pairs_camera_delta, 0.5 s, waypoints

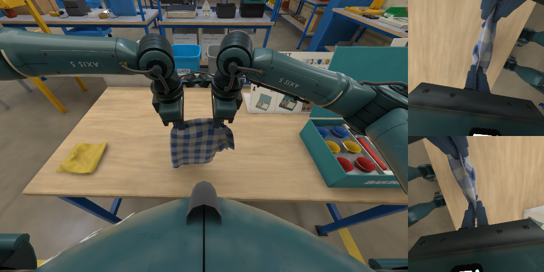R 36 -40 456, -10 52 85, -3 -85 52, 6. L -68 -34 453, 9 52 85, 6 85 -53, 4. Base. Head 0 49. Camera 549, 0 -66 -75

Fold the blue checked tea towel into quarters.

R: position x=-1 y=+25 z=+45 rotation rx=-0.6 ry=+0.0 rz=+0.0 | L: position x=-1 y=+25 z=+45 rotation rx=-3.8 ry=+0.2 rz=-0.3 grip=-4 | base forward=+0 left=+0 turn_left=+0.0 | head pan=+0.2 tilt=+0.0
